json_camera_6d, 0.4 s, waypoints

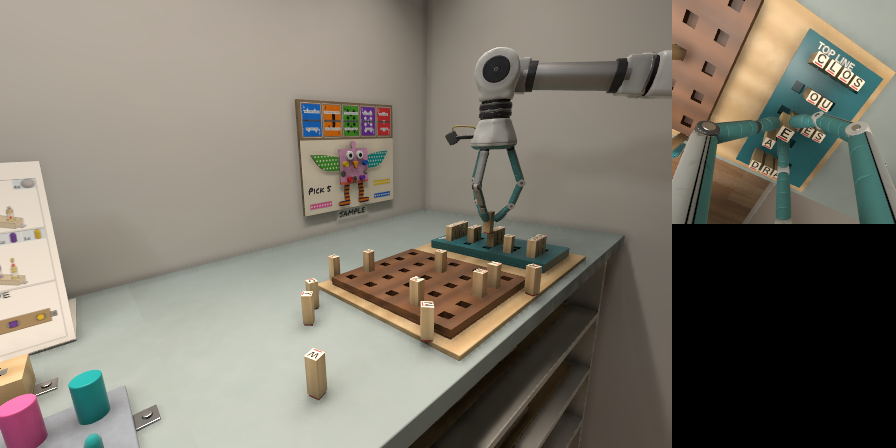R 334 -18 698, 6 97 25, 77 -20 60, 14, tips 0 -12 199, 12 7 199, -13 7 200. Base. Camera 258, -5 -97 -23
{"arm": {"position": [0.334, -0.018, 0.698], "rotation": [-0.633, -0.156, 0.758, 0.772, -0.200, 0.603], "gripper": 0.014, "thumb": [0.000, -0.012, 0.199], "index": [0.012, 0.007, 0.199], "middle": [-0.013, 0.007, 0.200]}, "base": [0.000, 0.000, 0.000]}

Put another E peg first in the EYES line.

{"arm": {"position": [0.335, 0.013, 0.705], "rotation": [-0.638, -0.161, 0.753, 0.768, -0.213, 0.604], "gripper": 0.000, "thumb": [0.000, -0.010, 0.198], "index": [0.007, 0.005, 0.197], "middle": [-0.008, 0.005, 0.198]}, "base": [0.000, 0.000, 0.000]}
